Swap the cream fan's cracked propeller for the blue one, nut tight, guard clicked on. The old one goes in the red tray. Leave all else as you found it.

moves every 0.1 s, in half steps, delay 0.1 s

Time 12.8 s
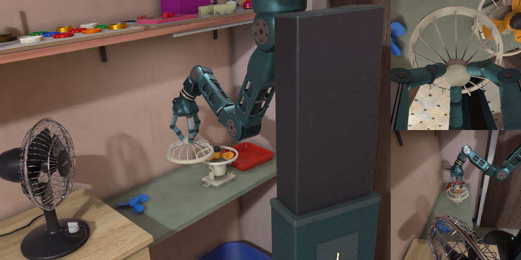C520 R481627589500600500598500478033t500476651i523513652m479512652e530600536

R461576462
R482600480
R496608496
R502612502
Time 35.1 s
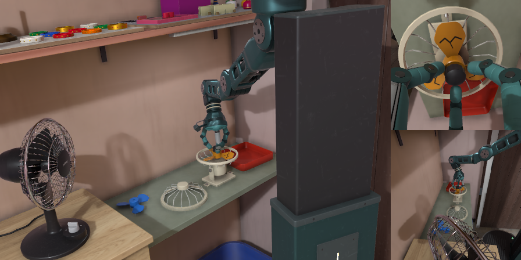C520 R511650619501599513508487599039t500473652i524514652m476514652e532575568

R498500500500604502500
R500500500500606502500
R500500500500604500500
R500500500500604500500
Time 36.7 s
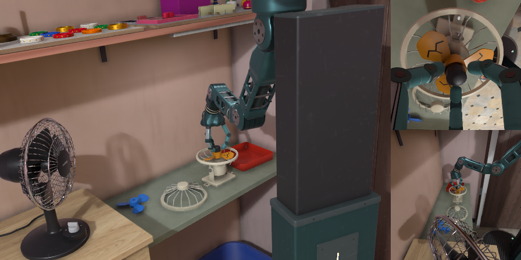C520 R511650619506599490549488414039t500473652i524514652m476514652e537595548

R502500498500498500500t500504500i497498500m504498500
hold
R500500500500494500500t500504500i497498500m504498500
R500500500500478500500t500504500i497498500m504498500
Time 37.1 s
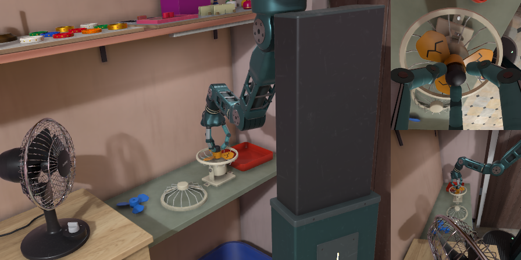C520 R511650619506599490551488415031t500477652i521512652m480512652e537595548

R500500500500458500500t500504500i497498500m504498500
R500500498498430500500t500499500i497498500m499500500
R500500498498406500500t500499500i497498501
R500500498500396500500i496498501
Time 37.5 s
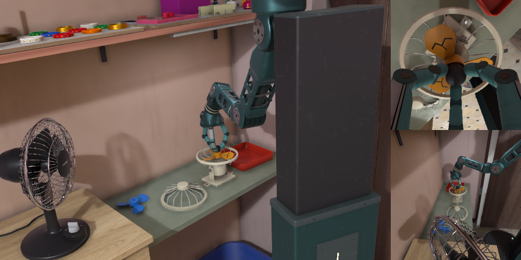C520 R511650619511599493585487449029t500477653i519511652m480511653e538594551

R500500498500396502500t500507498i494497497m508495497
R498500498500396500500t500514494i487493492m516491492
R500500498500394500500t500519492i482489488m521488489
R500498498498394500500i482489489
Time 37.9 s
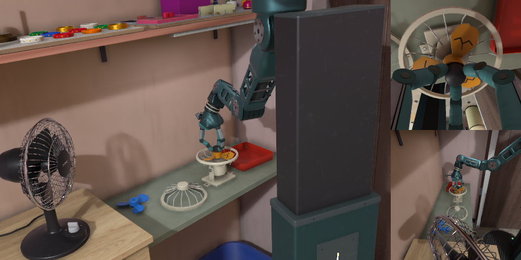C520 R511651619512599504596487526024t500479652i517510652m482510652e538588557

R502498500498396500500i482489489
R502498500500396500500i482489489
R502498500500396500500t500516493
R502498500500396500500
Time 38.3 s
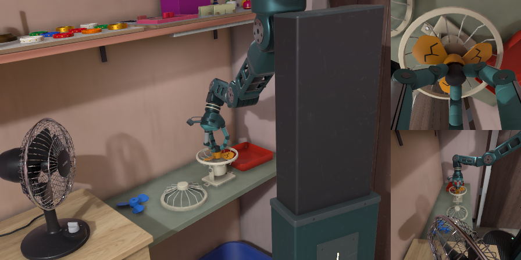C520 R511651619506599511549488586024t500479652i517510652m483510652e534579566

R502498500500396500500
R502498500500396500500
R502498500500396500500
R502498500500394500500
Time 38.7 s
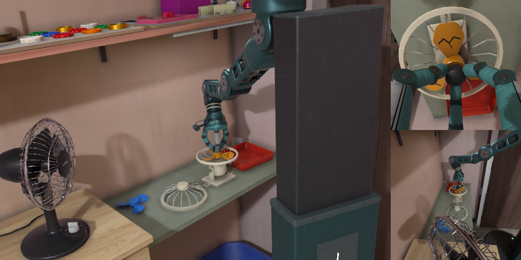C520 R511651619496599512474488596024t500479652i517510652m483510652e529571570

R502498502500394498500i482488489m518489490
R502498502502396498500i482488489m518489490
R502498502502396500500i483488489m518489490
R502498502500396500500t500516492i483488489m518489490
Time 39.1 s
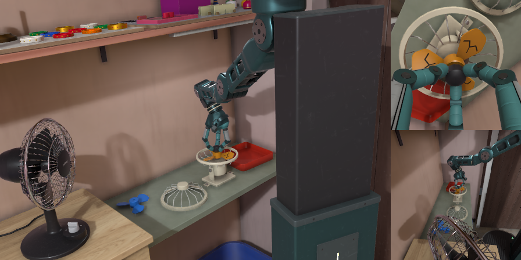C520 R511650619489599506413488548024t500479652i517510652m483510652e527577564

R502498502500396500500i483488489m518488490
R502498502500396500500i483488489m518488490
R502498502502396500500i483488489m518488490
R500498502502396500500i483488489m518488490
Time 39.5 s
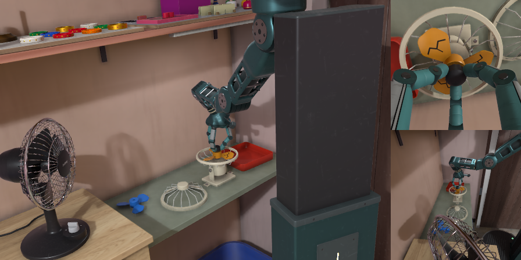C520 R511650619488599496405488472024t500479652i517510651m483510652e528586556

R500498502500396500500i483488490m518488490
R500500502500396500500i483488490m518488490
R500502500500396500500i483488490m518488490
R500502500500396500500i483488490m518488490
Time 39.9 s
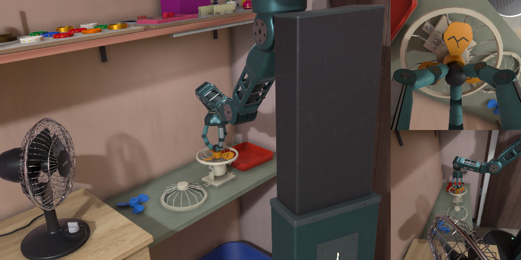C520 R511650619494599489453488413024t500479652i517510651m483510652e532593550

R500500500500400500500i483488490m518488490
R500496502500426500500i484487490m518488490
R500496502500454500500i484487490m518488490
R500496500500472500500i484487490m518488490
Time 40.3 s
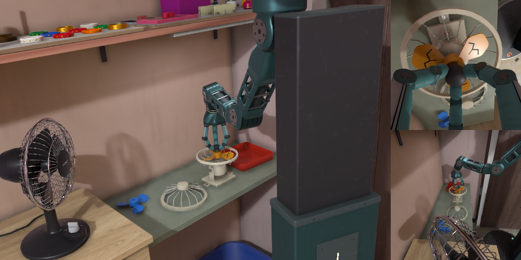C520 R511650619501599487507487401024t500480652i517510651m482510652e535595548

R500494500502480500500i484487490m518487490
Ri484487490m518487490
Ri484487490m518487489
R500500498498500500500i484487490m518487489
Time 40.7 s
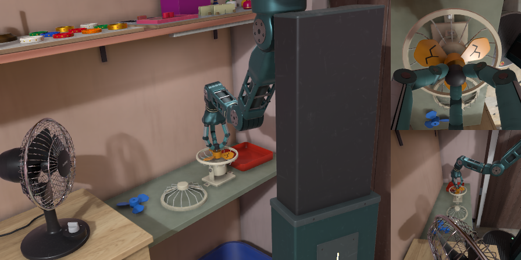C520 R511649620502599489516488402024t500479652i517510651m482510652e536595547

Ri484487490m518487489
R500498500i484487490m518487489
R498490496500504500500i484487490m518487489
R491480489502512500500i484487490m518487489
